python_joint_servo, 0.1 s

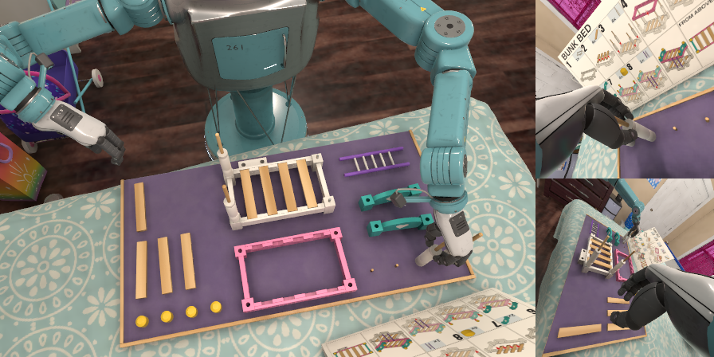R joints 88 78 -41 108 111 -85 -24, 489 -341 264, 1 0 -100, 54 84 0, 32, tips 15 24 124, 24 70 125, 6 70 125. L joints 109 31 -97 57 64 -61 55, 772 299 113, 0 0 -100, -94 -35 0, 17, tips 15 -30 124, 24 -61 126, 7 -62 125. Torso joints 122. Base. Camera 916 -65 876, -45 5 -89, 18 98 -3
right.servo_j([1.538, 1.358, -0.717, 1.884, 1.939, -1.482, -0.424])
right.gripper.move(0.032)
right.move_thumb(0.015, 0.024, 0.124)
right.move_index(0.024, 0.070, 0.125)
right.move_middle(0.006, 0.070, 0.125)
left.servo_j([1.904, 0.544, -1.686, 1.002, 1.113, -1.064, 0.967])
left.gripper.move(0.017)
left.move_thumb(0.015, -0.030, 0.124)
left.move_index(0.024, -0.061, 0.126)
left.move_middle(0.007, -0.062, 0.125)
torso.move(0.122)
base.move(0.000, 0.000, 0.000)

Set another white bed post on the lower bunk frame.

right.servo_j([1.537, 1.359, -0.716, 1.885, 1.939, -1.481, -0.424])
right.gripper.move(0.031)
left.servo_j([1.913, 0.546, -1.681, 1.004, 1.117, -1.075, 0.960])
left.gripper.move(0.001)
left.move_thumb(0.016, -0.041, 0.121)
left.move_index(0.023, -0.054, 0.124)
left.move_middle(0.006, -0.056, 0.123)
